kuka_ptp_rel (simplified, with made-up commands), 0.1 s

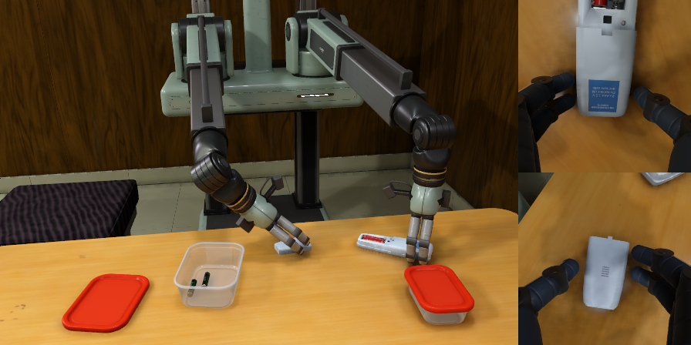R joints -2 74 255 40 -88 -32, 648 12 19, -21 63 -75, 90 43 12, 50, tips 0 -34 145, 12 33 146, -12 33 146. L joints 8 79 266 0 -80 -39, 714 266 17, -2 -1 -100, -86 51 1, 58, tips 0 38 145, 12 -37 146, -12 -37 146. Torso joints 421. Camera 1558 -99 536, -93 5 -37, 7 100 -4

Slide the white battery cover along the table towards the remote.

R: PTP_REL {A1 -0.02, A2 0.06, A3 0.2, A4 0.00, A5 -0.03, A6 0.05}
R: GRIP(40.6)
R: SET_thumb({thumb_x 0.0, thumb_y 5.9, thumb_z -2.0})
R: SET_index({index_x 0.0, index_y -3.8, index_z -1.5})
R: SET_middle({middle_x 0.0, middle_y -3.8, middle_z -1.5})
L: GRIP(34.9)
L: SET_thumb({thumb_x 0.0, thumb_y -3.2, thumb_z 0.0})
L: SET_index({index_x 0.0, index_y 3.3, index_z 0.0})
L: SET_middle({middle_x 0.0, middle_y 3.3, middle_z 0.0})
